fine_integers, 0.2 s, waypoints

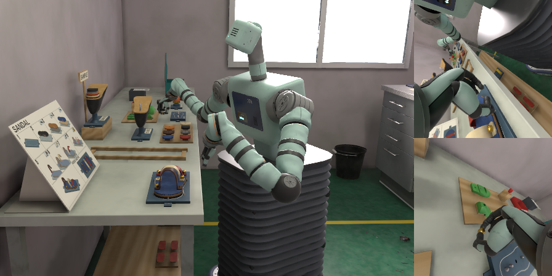R 143 -836 46, 10 3 -99, 35 -94 0, 3, tips 15 27 90, 16 48 92, 5 37 58. L 364 90 69, 30 -15 -94, 46 89 0, 11, tips 15 -23 90, 14 -56 92, 5 -37 62. Base. Camera 1001 1307 548, -45 -85 -27, -88 47 1
14269,-83649,4638,-30709,-5573,-1593,277,1471,2705,8987,1588,4819,9187,540,3667,5761,36427,8966,6861,6587,27248,-1110,1112,1455,-2269,9050,1430,-5595,9193,540,-3687,6218,0,0,0

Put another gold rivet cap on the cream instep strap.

15704,-80248,4640,-30384,-6894,-1565,33,1511,2895,8921,1620,4577,9085,538,3667,5750,36432,8988,6846,6586,27247,-1117,1126,1465,-2201,9056,1421,-5609,9142,539,-3703,6182,-7,-2,0
